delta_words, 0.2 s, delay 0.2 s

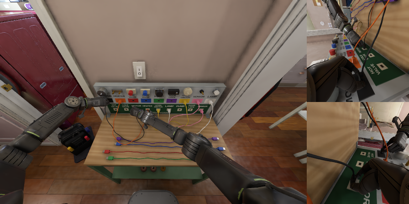R -128 598 502, 1 58 81, -99 -8 7, 6, tips 14 25 105, 13 50 105, 6 38 52, -9 36 47, -18 35 42. L -324 502 501, 2 60 80, -100 2 2, 6, tips 13 -26 104, 14 -51 105, 6 -38 53, -9 -36 47, -18 -35 43. Base. Head 0 45. Camera 1463, 0 71 71, 100 0 0

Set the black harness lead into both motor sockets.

R right 1 down 3 near 9 tipnear 2 ccw 1 tipright 2 open 4t500497500i500504500m500500500r500500500l500500500 L down 2 near 8 tipnear 1 open 4t500502500i500498500r500501500l500501501 B501500500 E501501
